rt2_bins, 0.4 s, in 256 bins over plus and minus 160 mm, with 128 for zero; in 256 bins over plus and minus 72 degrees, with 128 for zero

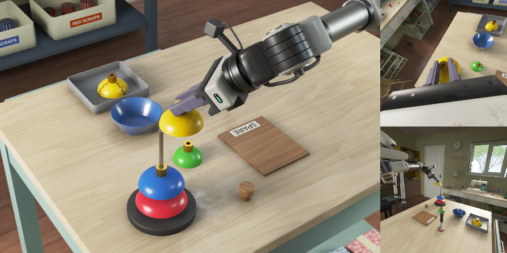R 569 361 271, 51 56 -65, 74 -67 0, 21. Base. Camera -221 695 883, 72 -32 -61, -39 -92 2

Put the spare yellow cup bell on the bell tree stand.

0 146 148 124 125 131 128 230 128 128 128
